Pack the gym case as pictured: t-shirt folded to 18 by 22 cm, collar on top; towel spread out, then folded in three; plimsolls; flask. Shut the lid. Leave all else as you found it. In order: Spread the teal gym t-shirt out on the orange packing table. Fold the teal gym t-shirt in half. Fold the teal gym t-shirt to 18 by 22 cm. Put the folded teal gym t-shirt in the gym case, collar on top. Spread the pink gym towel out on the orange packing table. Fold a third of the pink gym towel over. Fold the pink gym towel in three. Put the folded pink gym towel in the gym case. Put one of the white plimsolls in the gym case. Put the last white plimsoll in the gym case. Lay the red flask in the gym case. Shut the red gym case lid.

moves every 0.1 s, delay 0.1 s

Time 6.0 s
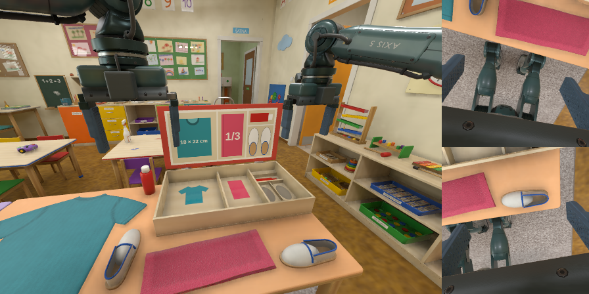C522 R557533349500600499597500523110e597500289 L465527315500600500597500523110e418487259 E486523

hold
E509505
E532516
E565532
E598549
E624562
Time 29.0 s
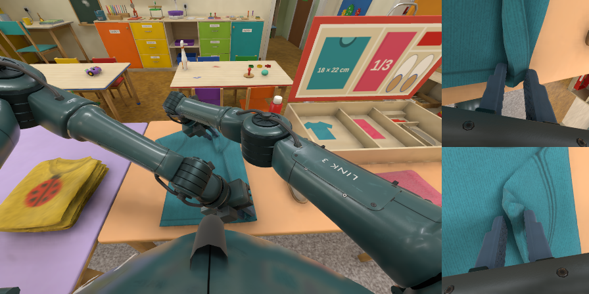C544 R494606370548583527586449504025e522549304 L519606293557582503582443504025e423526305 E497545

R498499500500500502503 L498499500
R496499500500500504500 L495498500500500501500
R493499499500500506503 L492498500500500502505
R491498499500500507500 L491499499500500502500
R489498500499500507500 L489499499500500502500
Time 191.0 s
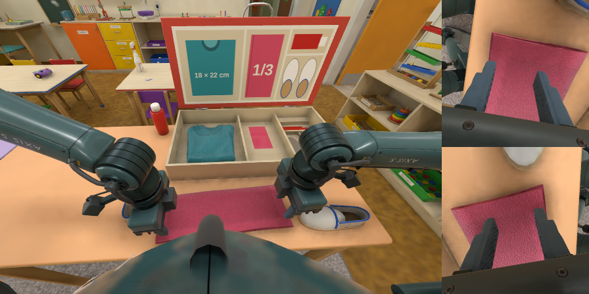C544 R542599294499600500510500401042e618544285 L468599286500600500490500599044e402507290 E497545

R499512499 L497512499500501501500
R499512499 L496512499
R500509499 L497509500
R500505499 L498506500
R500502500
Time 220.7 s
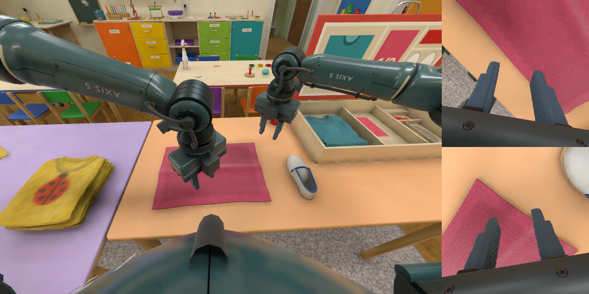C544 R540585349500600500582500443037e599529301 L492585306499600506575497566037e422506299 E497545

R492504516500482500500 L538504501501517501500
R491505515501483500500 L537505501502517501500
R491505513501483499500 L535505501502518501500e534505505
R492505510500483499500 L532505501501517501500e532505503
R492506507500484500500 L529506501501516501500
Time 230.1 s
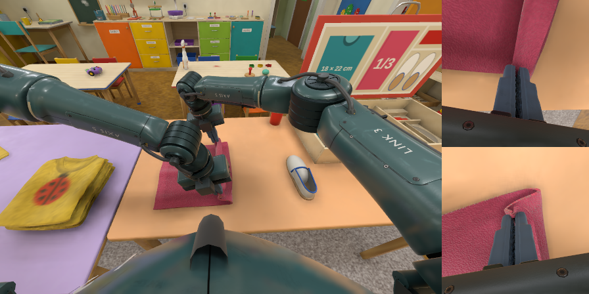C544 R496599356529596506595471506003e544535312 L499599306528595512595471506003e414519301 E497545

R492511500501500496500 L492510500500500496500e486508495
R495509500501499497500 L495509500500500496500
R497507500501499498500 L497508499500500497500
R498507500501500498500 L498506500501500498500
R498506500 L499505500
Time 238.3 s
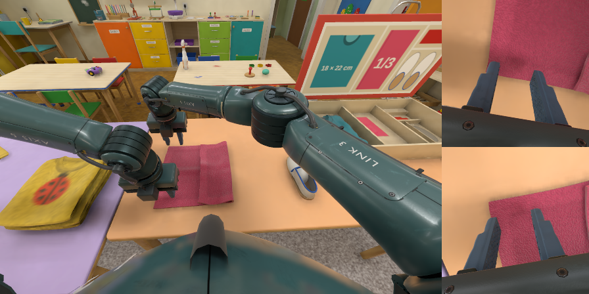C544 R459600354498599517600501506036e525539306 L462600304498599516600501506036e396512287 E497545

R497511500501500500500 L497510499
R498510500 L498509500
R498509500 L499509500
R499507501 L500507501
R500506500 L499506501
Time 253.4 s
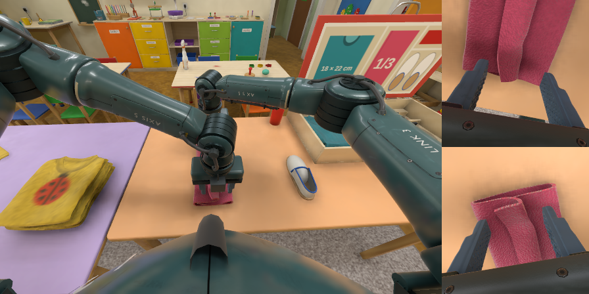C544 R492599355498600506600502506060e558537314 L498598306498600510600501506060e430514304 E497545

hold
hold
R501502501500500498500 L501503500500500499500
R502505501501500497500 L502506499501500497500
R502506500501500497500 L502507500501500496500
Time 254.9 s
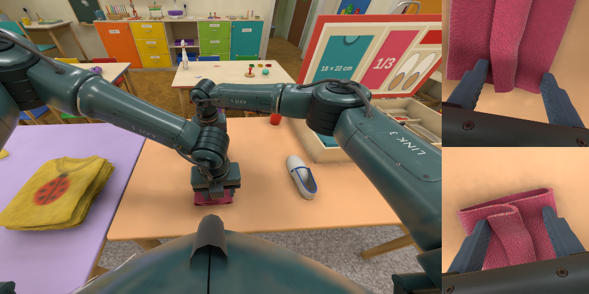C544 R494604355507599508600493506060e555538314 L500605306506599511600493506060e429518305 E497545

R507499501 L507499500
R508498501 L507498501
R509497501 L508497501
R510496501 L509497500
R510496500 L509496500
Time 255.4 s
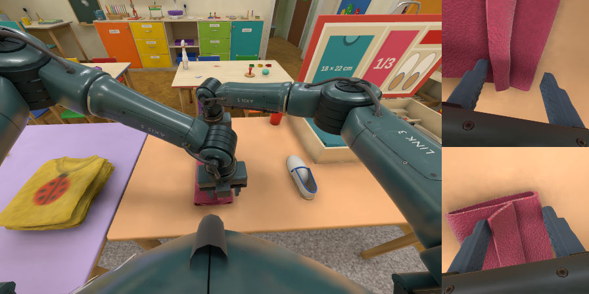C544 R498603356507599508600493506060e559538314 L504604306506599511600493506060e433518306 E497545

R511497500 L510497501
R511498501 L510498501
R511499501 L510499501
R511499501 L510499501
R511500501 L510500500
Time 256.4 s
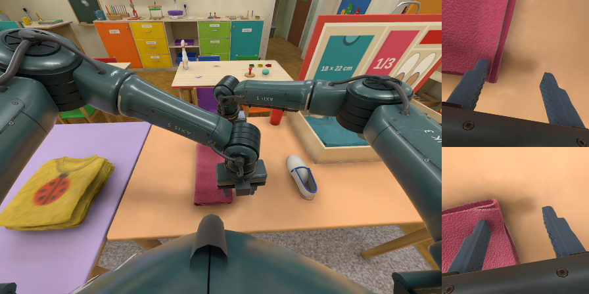C544 R510603356507599508600493506060e570537313 L515603307506599511600493506060e443520307 E497545

R510503501 L508503501
R508502501 L507502500
R506499500 L506498500
R504494500 L504494500
R503488500 L503489501
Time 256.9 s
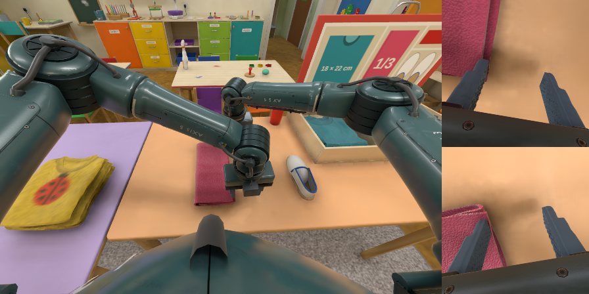C544 R515604357507599508600493506060e574537312 L519604307506599511600493506060e447521307 E497545

R502483500 L502484500
R502479500 L502479500
R502478500 L501478500
R501485500 L500485500
R500495500 L500495500
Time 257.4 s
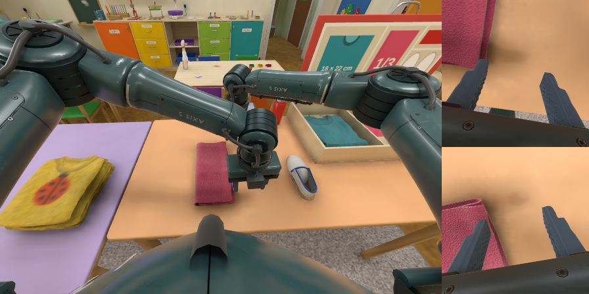C544 R516594357507599508600493506060e575532311 L520595307506599511600493506060e446517306 E497545

hold
hold
R497500499 L497500500
R495500499500500500497 L494500501500500500496
R492499498 L491499502501500500500
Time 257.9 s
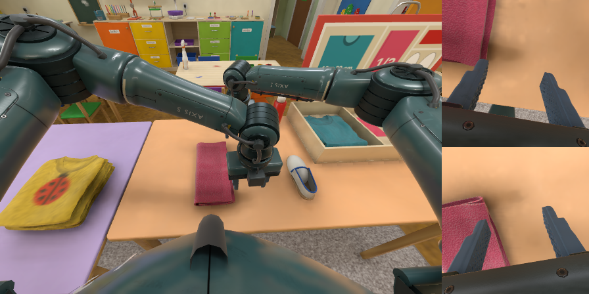C544 R516593357507599508600493506060e575532312 L520593307506599511600493506060e445516306 E497545

R489499497500500501496 L487499503502500501497e490494498
R484499495 L482498504502500501500e486492497
R479499494501500501494 L477498504502500501494
R475499494502500502500 L472499504503500502500
R472499494502500502497 L470500504504500502497
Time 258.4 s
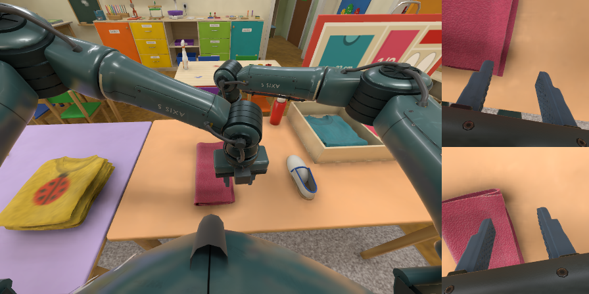C544 R508592355506599508600494506047e570532312 L512592309505599514600494506047e438513305 E497545

R470500495 L469500502504499501500
R470501496501500500500 L469501501504499500500
R471504497501500499500 L471503500503500499500
R474506497501500498500 L474506500503500499500
R478508498501500498500 L479507500503500499500
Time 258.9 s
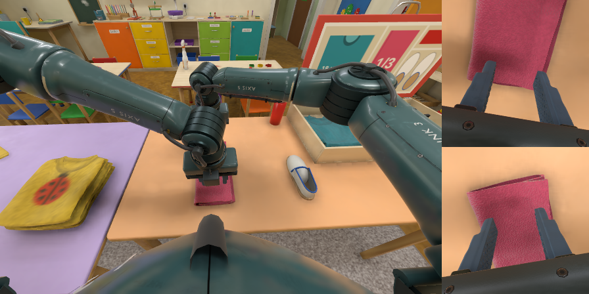C544 R493593352505599511600495506044e558532314 L495593310504598521600494506044e424511301 E497545

R482508498501500499500 L483508499503500499500e484499494
R486507499501500499500 L488507499502500499500
R490505499 L491505499501499499500
R493503499 L494504500
R495502500 L496503500501500500500
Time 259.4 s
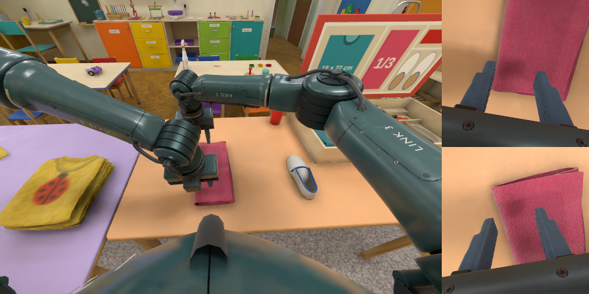C544 R484596351508599512599492506044e547534313 L487596310507596526599492506044e415512299 E497545

L498501500
hold
hold
R501502500 L500502500
R501505500500500499500 L500504500
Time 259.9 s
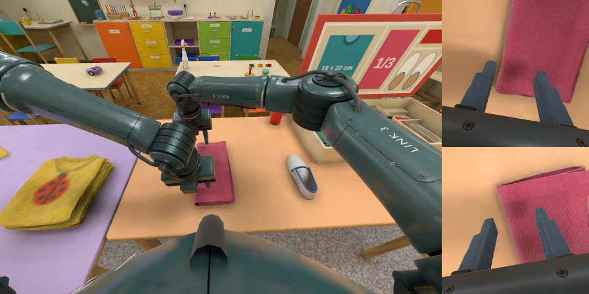C544 R482597351507599512599492506044e546535313 L486597310507596526599492506044e414512298 E497545

R501509500 L501508500
R500513500 L501512500
R501515500 L501514500500500499500
R501514500 L500514500
R500510500 L500509500
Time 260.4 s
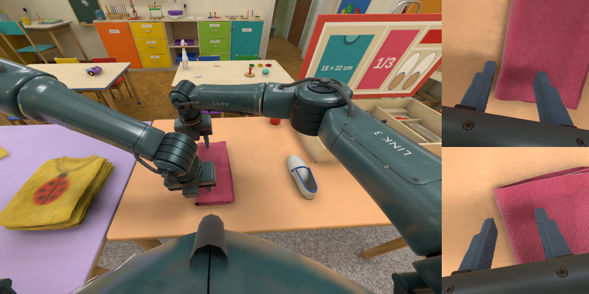C544 R483603351508599512599491506044e546537313 L486603310507596526599491506044e415515300 E497545

R500506499 L501506500
R500503500
hold
R500500500
hold
hold
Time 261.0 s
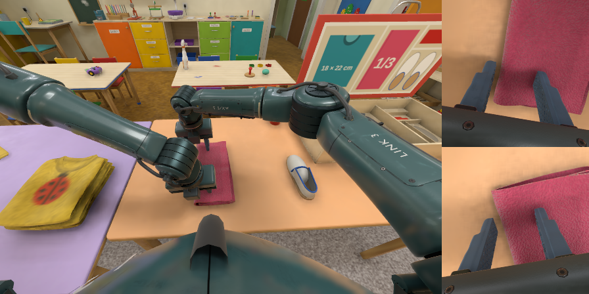C544 R483605351508599512599491506044e545539313 L486605310507596526599491506044e416517301 E497545

R500501500 L500501500
R500502500 L500502500
R501504501 L500503501
R501504501 L500503501
R500503500 L500503501
R500503500 L500503501
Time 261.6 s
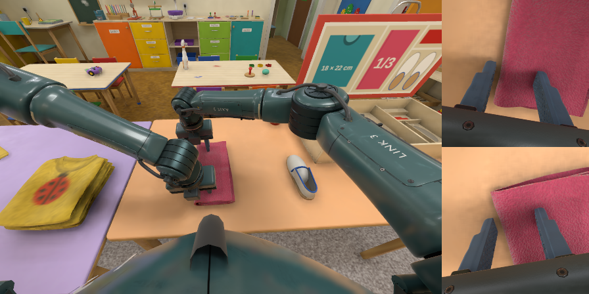C544 R483607351508599512599491506044e546540313 L486606310507596526599491506044e416518301 E497545

R500504501 L500503501
L500503501
L500503501
hold
R501503500
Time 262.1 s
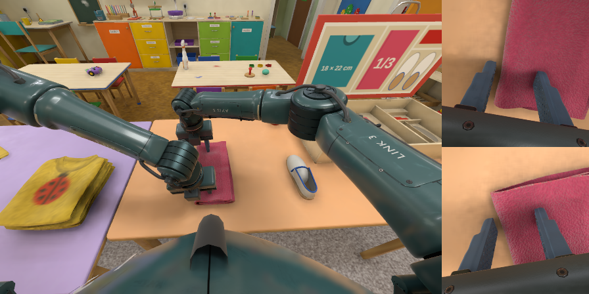C544 R483607352508599512599491506044e545540313 L486607310508596526599490506044e416519302 E497545

R501503500500500500494 L500502501500500501494
R502503500 L501502501
R502503500500500500491 L502503500500500500493
R503503501 L503502500
R503503500500500501493 L502503500499500501493
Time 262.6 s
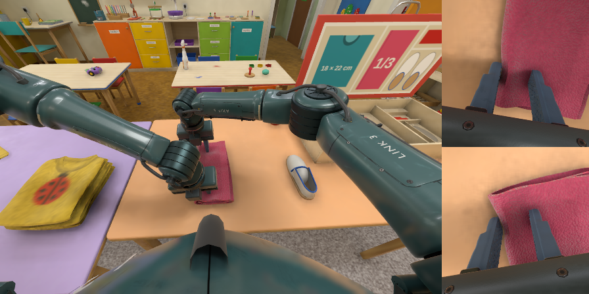C544 R484607352509599513599490506032e546540313 L487607311508596527599490506032e417519302 E497545

R503503500 L503503501
R504504500499500500492 L503503500500500501492
R504504500 L503503500
R505504501500500500492 L502503500499500500493
R505504501 L503503500499500500500
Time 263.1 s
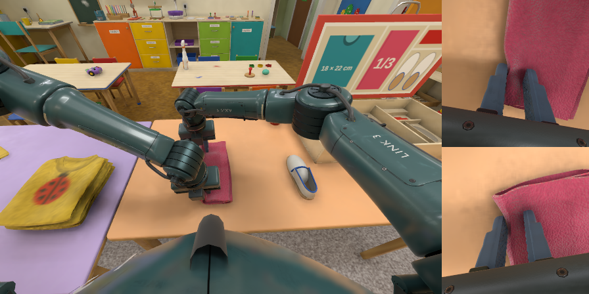C544 R485607352508599513599491506016e547540313 L489607311507596527599491506016e419519303 E497545

R505504500499500500493 L504504499499500500492
R506504500499500499493 L504503499499500500493
R505505499499500499495 L504504499499500500495
R503504499 L503503499500500500495
R502504499 L502503499500500500495
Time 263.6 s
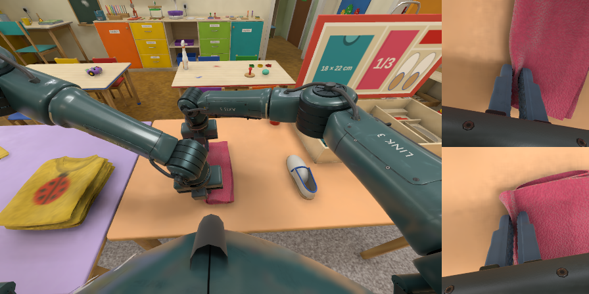C544 R487607352508599513599491506007e549539313 L490607311507596527599491506008e420519303 E497545

hold
R501504499
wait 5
R501502499 L501501499
R502500499 L501499499
R502498499500500499500 L502498500499501499500
R502496500 L502495500499501498500
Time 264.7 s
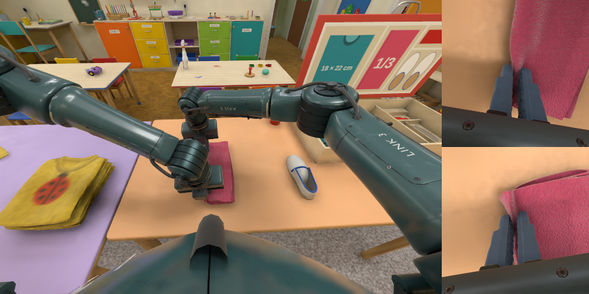C544 R487606352508599513599491506007e550539313 L490606311507596527599491506008e420519303 E497545

R502494500500499498500 L502493500
R503491500 L503491500
R503489500500500499500 L504490500500500499500
R505488501500500498500 L504488500500500498500
R506485501500500498500 L505485501500500498500
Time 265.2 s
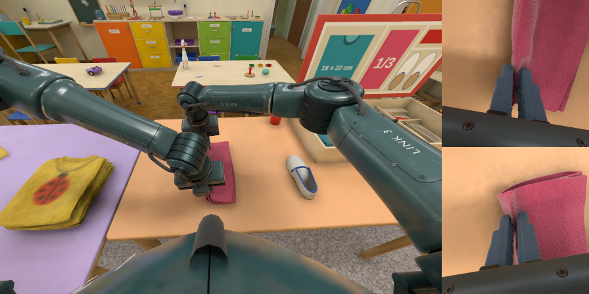C544 R489602352510599513599489506007e551537313 L492602311509596526599489505008e419517302 E497545

R507481501500500498500 L507481502500500498500
R510478501500500498500 L510478502500500498500
R511475501500500497500 L511475501500500498500
R512472501 L513472501500500497500
R513471502500500498500 L513472502e504485496
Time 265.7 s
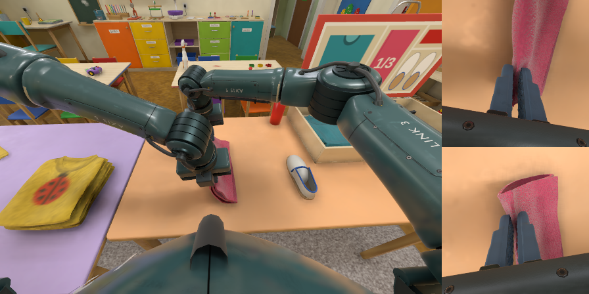C544 R493592352514598513599485506007e553530313 L496592311513596526599486505008e419512300 E497545

R512472502500500498500 L512472502500500498500
R510473501 L510473501
R508474502 L508474502
R508475503 L508475503
R507476503 L508477503
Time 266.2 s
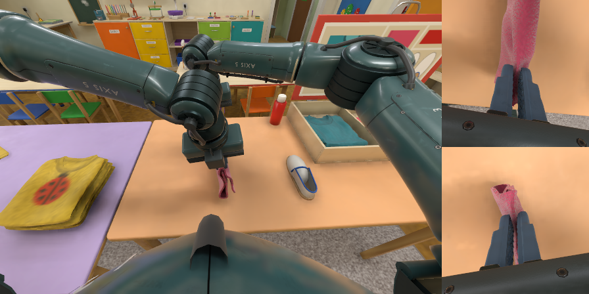C544 R499577353516598513598483507007e558523312 L502577312515595526598483506008e421505298 E497545

R507477503 L507477503
R506478503500500499500 L506478504
R505479503 L505480503
R504482503 L505482503
R504483503 L505482503e504491496
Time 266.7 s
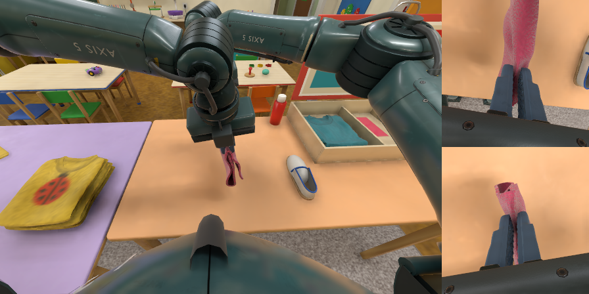C544 R502564355516598513598483506007e559517311 L506564314515595526598483506008e423501297 E497545

R504483503 L504484503
R504485502 L503485503
R502491501 L502491502
R501497501
hold
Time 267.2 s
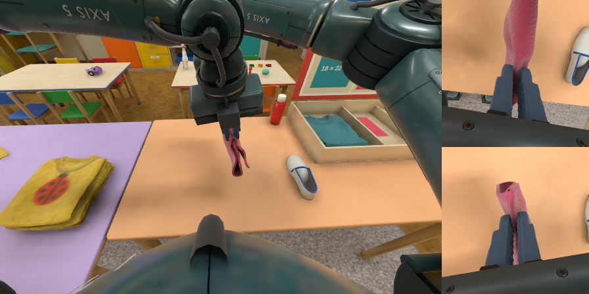C544 R504556356516598513598483506007e559513310 L507556316515595526598483506008e425498295 E497545

L500500500
hold
hold
hold
hold
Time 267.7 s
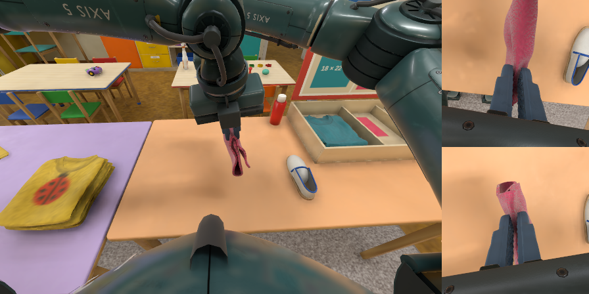C544 R504556356517598513598483506007e559513310 L508556315515595526598483506008e425498295 E497545

hold
hold
hold
B500498500
B500496500
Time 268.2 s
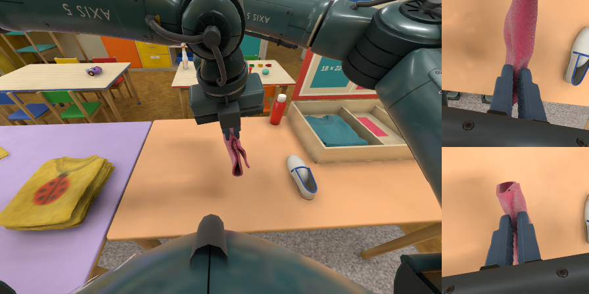C544 R504556356517598513598483506007e559513310 L508556315515595526598483506008e425498295 E497545

B501494500
B501491500
B501489500
B501487500
B501485500
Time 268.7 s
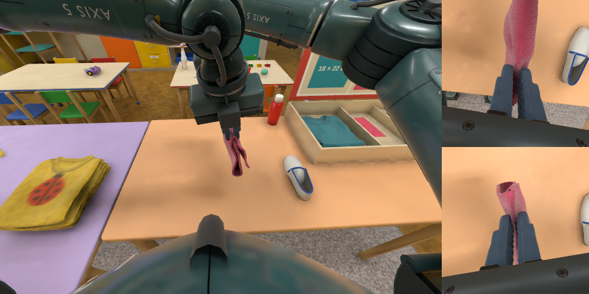C544 R504556356517598513598482506007e559513310 L508556315515595526598483506008e425498295 E497545

B502482500
B502480500
B502478501
B502477501
B502475500
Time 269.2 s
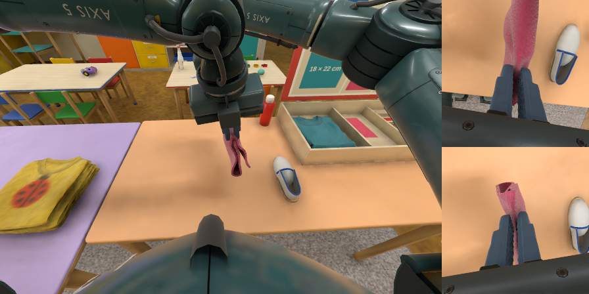C544 R504556356517598513598483506007e559513310 L508556315515595526598483506008e425498295 E497545

B502473500
B503471500
B503469500
B503468500
B503467501
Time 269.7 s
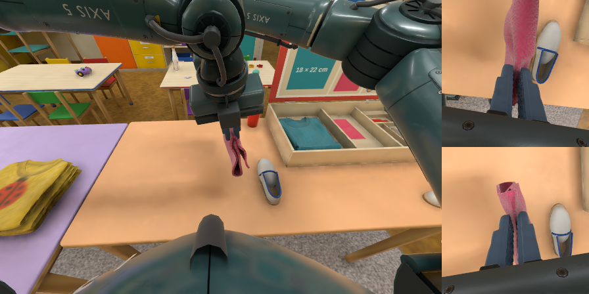C544 R504556356517598513598482506007e559513310 L508556315515595526598483506008e425498295 E497545

B503466501
B503464500
B503463500
B504462500
B504461501
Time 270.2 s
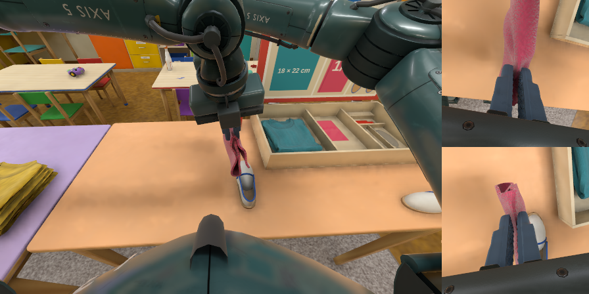C544 R504556356517598513598483506007e559513310 L508556316515595526598483506008e425498295 E497545

B503461501
B503460500
B504460500
B504460500
B504460501
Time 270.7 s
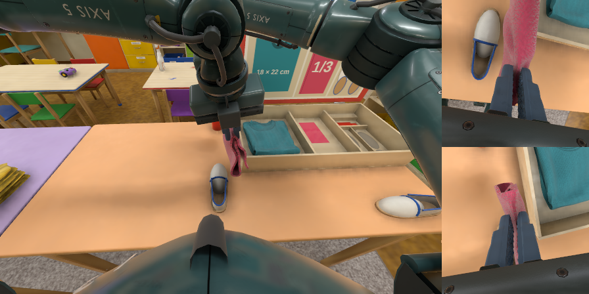C544 R504556356517598513598483506007e559513310 L508556316515595526598483506008e425498295 E497545

B504459501
B503460500
B503460500
B504460500
B504461501
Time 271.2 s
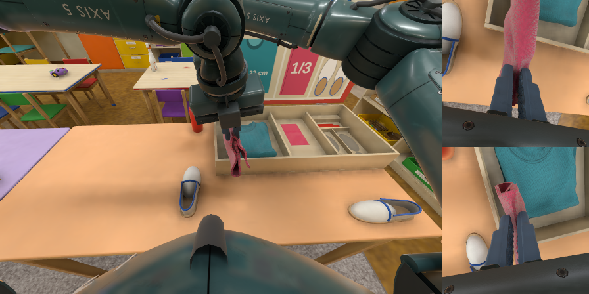C544 R504556356517598513598483506007e559513310 L508556316515595526598483506008e425498295 E497545

B503461501
B503462500
B503463500
B503465500
B503466501
